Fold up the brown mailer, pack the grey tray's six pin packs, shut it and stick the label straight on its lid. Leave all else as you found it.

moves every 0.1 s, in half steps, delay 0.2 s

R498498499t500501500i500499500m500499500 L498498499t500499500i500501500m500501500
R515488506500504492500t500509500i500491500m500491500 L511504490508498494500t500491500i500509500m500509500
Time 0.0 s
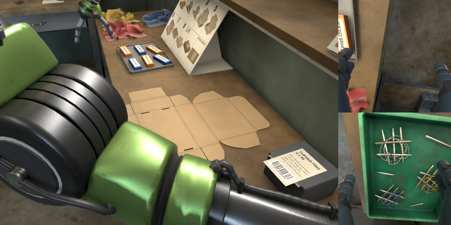C536 R540614267500600500592500540126t500425646i512574647m488574647e475542299 L421614539500600500408500460126t500575645i512426647m488426647e400542470

R540474519498508477500t500512500i500488500m500488500 L529510477520492487500t500488500i500512500m500512500
R564458533499514465500t500511499i500489499m500489499 L546512460530488479500t500489500i500511500m500511500
R575450543499516456500t500510499i500490499m500490499 L555508448536484474500t500497500i500502500m500502500
R578442548502520453500t500511500i500489500m500489500 L555498440537484470500t500485502i500511502m500511502
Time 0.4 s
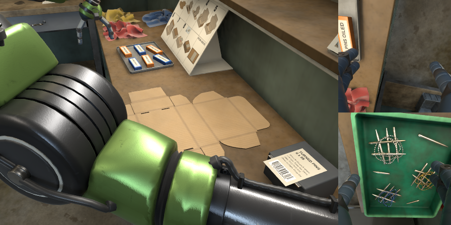C536 R543612269506600499592495538111t500435646i512563647m488563647e474543300 L424615538504600506409506458112t500565646i512436647m488436647e400544467

R575438553504520453500t500512500i500488500m500488500 L554488436536482466500t500497500i500502500m500502500
R571434558508522455500t500512500i500488500m500488500 L552478431532482465500t500485501i500512501m500512501
R565430565510522455500t500512500i500488500m500488500 L551468427531480463500t500504499i500499499m500499499
R558430571514522456500t500502500i500499500m500499500 L548458422527478462500t500493500i500505500m500505500
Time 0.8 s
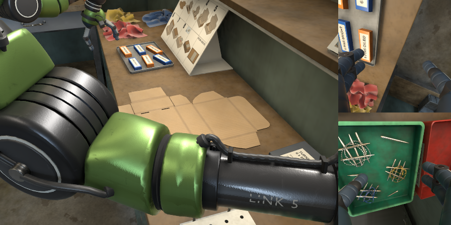C536 R556603276530595498592472528084t500449645i512550647m488550647e472545303 L433615529517595526416528454095t500556647i512443648m488443648e395554451

R552428576518522457500t500511500i500492500m500492500 L544450419523478459500t500507499i500495499m500495499
R545428580522522458500t500504500i500496500m500496500 L543442416520478458500i500496499m500496499
R536428584525524461500t500504500i500495500m500495500 L540438413514476456500t500507499
R528430590528524464500t500510498i500492499m500492499 L540434411510476455500t500503499
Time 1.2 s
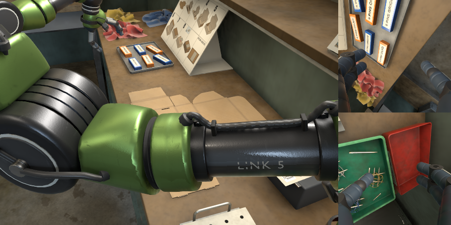C536 R567592288551586499585449514065t500459646i512541647m488541647e469547306 L442608518532585543430551450092t500555647i512445647m488445647e387560434

R518434596531524469500t500501500i500499500m500499500 L536432410506476456500
R509440600536524474500t500498500 L536432410502476455500
R499446603539524477500 L534434410495474455500
R491454605541524484500 L534438410489474456500
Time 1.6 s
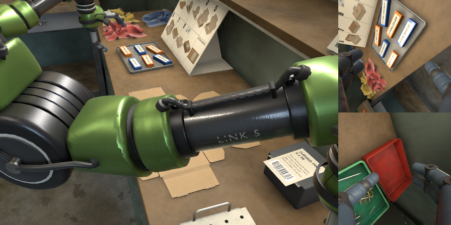C536 R572581302567574503574433494055t500465645i512536646m488536646e465550310 L448598504544573553451569446100t500559646i512442647m488442647e378562421

R482462605544522489500 L534442412485474457500
R474472605545522495500 L535448414480476459500
R466482605545520502500 L537456417475476462500
R460492603545520508500 L539466417470478465500
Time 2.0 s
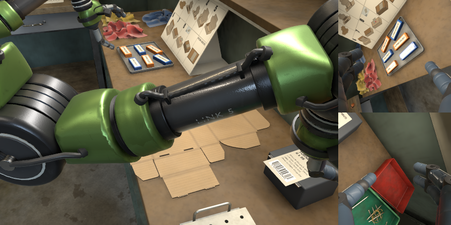C536 R571574319574567509566431470060t500461645i512538647m488538647e460553313 L455588490552564557477574437100t500559646i512442647m488442647e370562412

R455500600544518514500 L540474420467478470500
R449510598545516518500 L543484423462480473500
R444518593541516523500 L545492425459480477500
R439524589540514527500 L547502426458480480500
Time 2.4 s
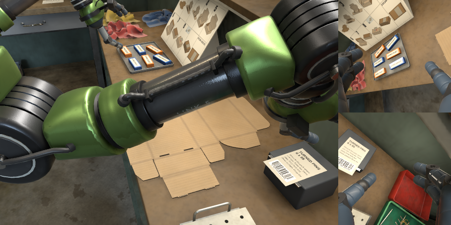C536 R565573335572567517564444447060t500461645i512538647m488538647e455555316 L461582477556563554499565424100t500559646i512442647m488442647e365561409

R436528584537514531500 L548508428455482484500
R433532579536512535500 L550514428453482490500
R432536575534512536500 L552520431452484493500
R429540572531510539500 L556524430451484497500
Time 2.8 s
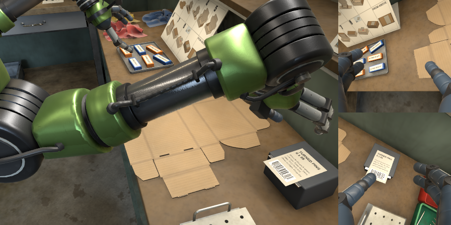C536 R556577349564572526565467432060t500461645i512538647m488538647e450557318 L469583465557569545514546412100t500559646i512442647m488442647e364561410

R428542570528510541500 L556530430451486499500
R427542565526508542500 L558530431451486504500
R424542560524508544500 L557532432451486506500
R423542556524508544500 L558532431452488510500
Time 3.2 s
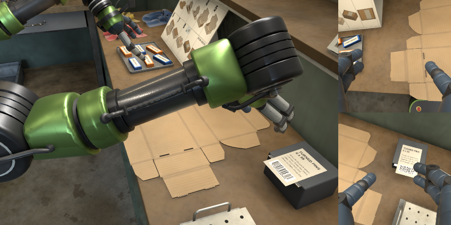C536 R545584361550580535565493424060t500461645i512538647m488538647e445558319 L478587454555578531523521405100t500559646i512442647m488442647e368562414

R422544554521508545500 L558534431451488512500
R420544551519506546500 L560532431453488514500
R419542547518506548500 L560530431452488516500
R432534538514504539500 L548522444461492514500
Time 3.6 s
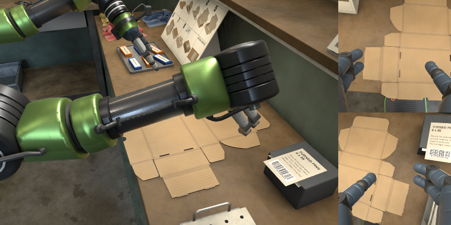C536 R532591370531585543560517422060t500461645i512538647m488538647e441559320 L487593442549586513530497405100t500559646i512442647m488442647e376562418

L531514463
L513504483489498503500
hold
hold
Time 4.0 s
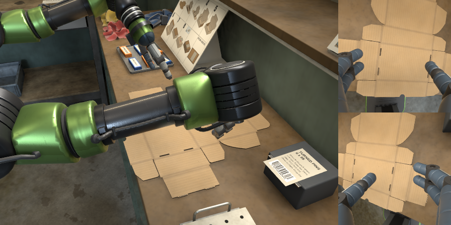C536 R523596376516586548553534422060t500461645i512538647m488538647e438560320 L495597434542591498535481408100t500559646i512442647m488442647e385562421

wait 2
L498500499
hold
L496500499
hold
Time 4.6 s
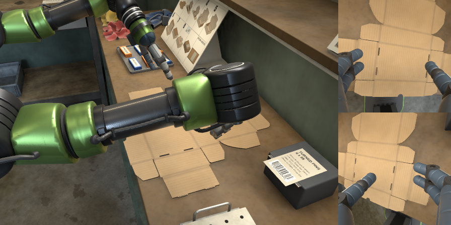C536 R522596376515586549553535423060t500461645i512538647m488538647e438560320 L495597434542591497535481408100t500559646i512442647m488442647e385561421

hold
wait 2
R498504499 L498504499
R498518499e502518501 L498518499e502518501
R498534499e502536501 L498534499e502536501
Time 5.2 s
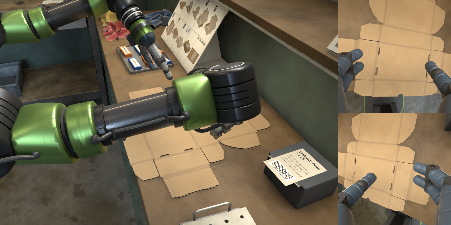C536 R522596376515586549553535423060t500461645i512538647m488538647e438560320 L495597433542591497535481408100t500559646i512442647m488442647e385561421

R498546501e502550501 L498544499e502550501
R498542501e502546501 L498542499e502546501
Re502530501 Le502532501
R498512499
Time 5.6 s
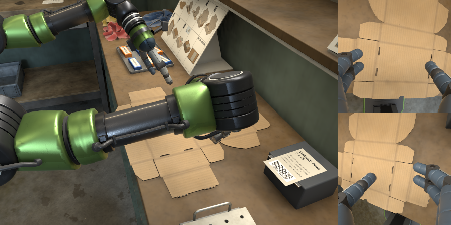C536 R522601376515586549553535423060t500461645i512538647m488538647e438564320 L495601433542591497535481408100t500559646i512442647m488442647e385566421

hold
hold
hold
hold
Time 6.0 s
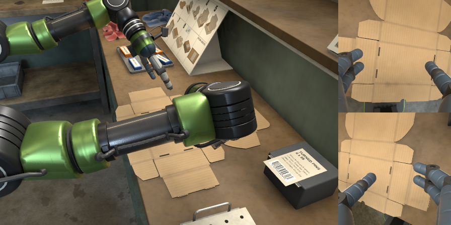C536 R522604377515586549553535423060t500461645i512538647m488538647e438568320 L495605433542591497535481408100t500559646i512442647m488442647e385569421

hold
B500508494
B501523484
B502538474
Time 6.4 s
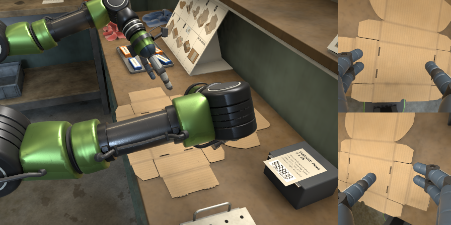C536 R522604376515586549553535423060t500461645i512538647m488538647e438568320 L495605433542591497535481408100t500559646i512442647m488442647e385569421

L493500512 B503546469
B502546468
B502539473
B501524483
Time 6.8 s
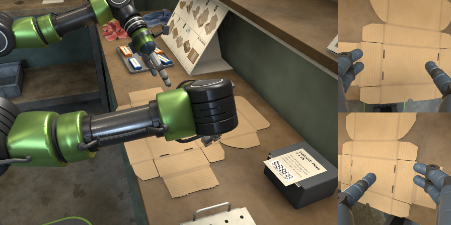C536 R518604380519586547547535419060t500461645i512538647m488538647e431568329 L495605439542591494528481406100t500559646i512442647m488442647e384569433

hold
hold
hold
hold
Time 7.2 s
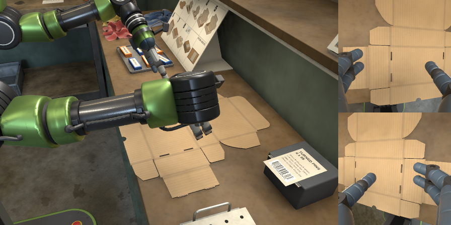C536 R515604384521586546543534417060t500461645i512538647m488538647e425568337 L495605444541591492524480405100t500559646i512442647m488442647e384569444

hold
hold
hold
hold
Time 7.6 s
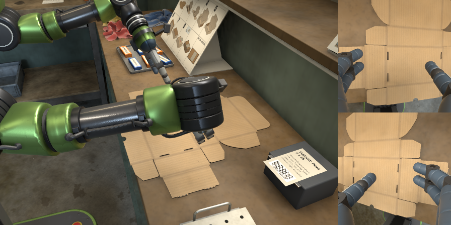C536 R516604382521586547543535417060t500461645i512538647m488538647e425568336 L495605442541591492524481405100t500559646i512442647m488442647e384569443

hold
hold
hold
hold
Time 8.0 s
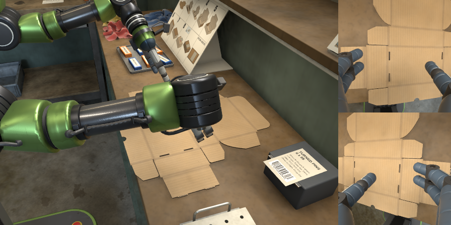C536 R515604382521586547543535417060t500461645i512538647m488538647e425568336 L495605442541591492524481405100t500559646i512442647m488442647e384569443

hold
R524534502 L520536518
R551572503 L543572532
R572602503 L560602545
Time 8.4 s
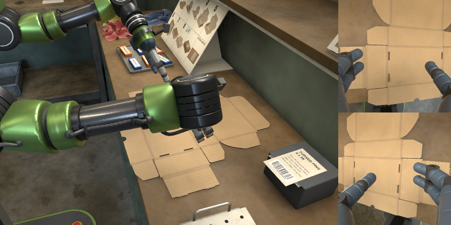C536 R515605382521586547543535417060t500461645i512538647m488538647e425568336 L495605442541591492524481405100t500559646i512442647m488442647e384569443

R576612504 L562612548
R555608502 L546608537
R529594501 L523596521
R497566503 L502566501
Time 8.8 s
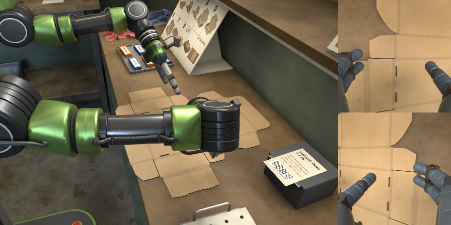C536 R526620383520586547543535417060t500461645i512538647m488538647e435565337 L504620449541591492524480405100t500559646i512442647m488442647e392568446

R479534509 L487536486
R470514519498504499500 L483514493501502498500
R468506527500504500500 L481510509500504500500
R468506533500506500500 L481508526498506499500
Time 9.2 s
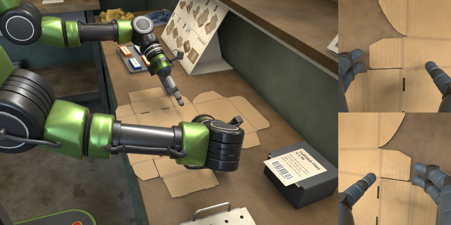C536 R527630384521586547543535417060t500461645i512538647m488537646e441564337 L506630450542591492524481405101t500559646i512442647m488441646e396567447

R468506533501506502500 L481508532
R474506528m500501501 L485508525498504501500
R478500519 L488502515m500491500
R483474510 L495476503498500506500m500488500
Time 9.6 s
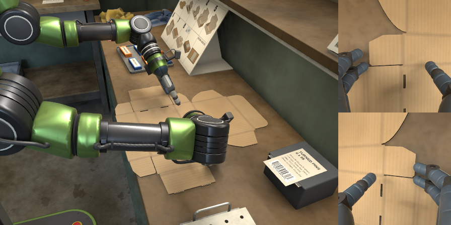C536 R523630388523586546541534415060t500461645i512538647m488538646e436565338 L503630452542590492521481404096t500559646i512442647m488450647e396567447

R478448506504500501500 L499452487499498510500m500487499
R449446511511498499500 L504452455503498521500m500491499
R413464516515496498500m500499500 L502470424506496533500m500500499
R382488522519496497500 L500494399508496541500m500503500
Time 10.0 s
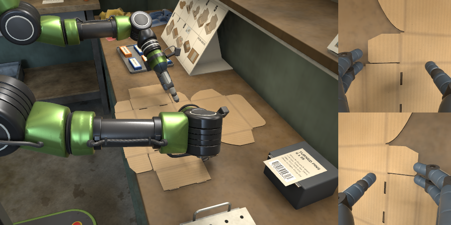C536 R520626390522586546540535415060t500461645i512538647m488539647e432567338 L503627453538592491522482404101t500559646i512442647m488439647e396567448

R369498525519494497500 L501506386509496544500
R366504528521494497500 L502516385509496546500
R368504529521494497500 L502520393509496544500m500501500
R368506531521494497500 L500532421506496533500
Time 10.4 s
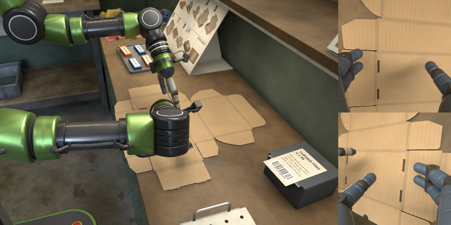C536 R503623394522581554543542420060t500461645i512538647m488538647e417570336 L503626438518598496526491404101t500559646i512442647m488441646e401566445

R367506533519494497500 L498540452503498519500
R368506537517496498500 L497548479
R368506544515496498500 L498548493
R372506553 L499534498
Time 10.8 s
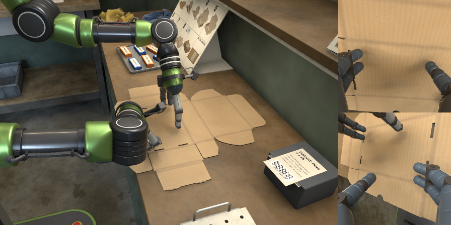C536 R483624399522574563546549426060t500461645i512538647m488538647e399570333 L503631426500600500529500404100t500559646i512442647m488442646e411563441

R378508561 L496526501
R387514565 Li500502501m500502501
R398524566 Lm500503501
R418548559 Li500503501
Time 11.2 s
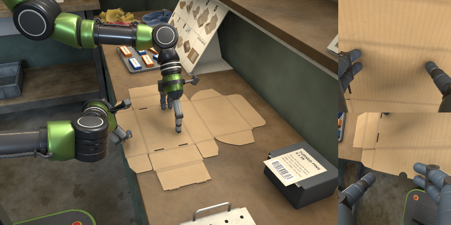C536 R462625407522571567547552429060t500461645i512538647m488538647e385567327 L503633425501600500529500404102t500559645i512440646m488440646e414561441

R443566551
R468560533 Lm500504502
Li500504502
Lm500505502
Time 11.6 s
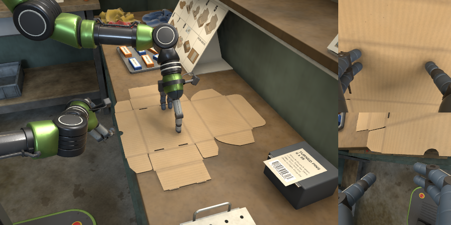C536 R450632416522571567547553429060t500461645i512538647m488538647e384566318 L503633425500600500529500404102t500559645i512440646m488440646e414561441

Li500505502
hold
Lm500506502
hold
Li500506502
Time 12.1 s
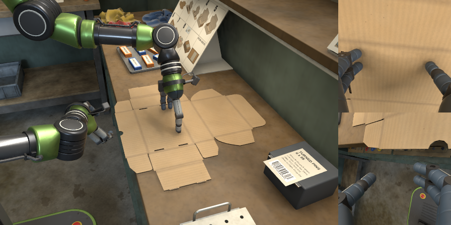C536 R448635417522570568547553430060t500461645i512538647m488538647e387566318 L503633425500600501529501404101t500559645i512441647m488440647e414561441

R503500503 Lt500500501i500506501
R505500503 Lm500507501
Li500506501
Li500506501
Li500506501
hold
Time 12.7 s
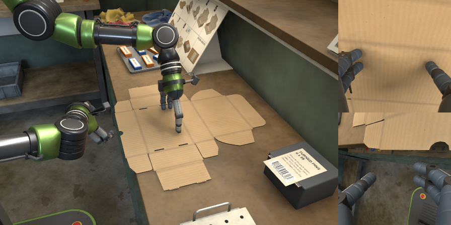C536 R449635418522570568547553430060t500461645i512538647m488538647e387566318 L503633425500600501529501404101t500560646i512441646m488441646e414561441

hold
R520496503 Lm500507501
R534490503500498500500
R538476504 Li500507501
R532464504 Lm500507502
R527458507499500502500 Lt500498501
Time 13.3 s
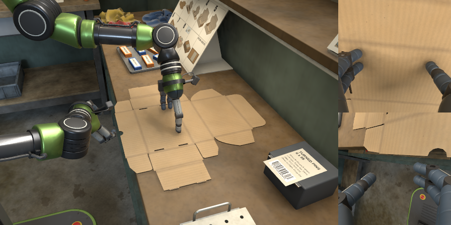C536 R452635418521570568548553430060t500461645i512538647m488538647e387567320 L503633425500600501529500404101t500560646i512441646m488441646e414562441

R529454508501500502500 Li500507502m500508502
R534456511501500504500 Lt500498500
R540456513503498505500
R544462514503498505500i500503501
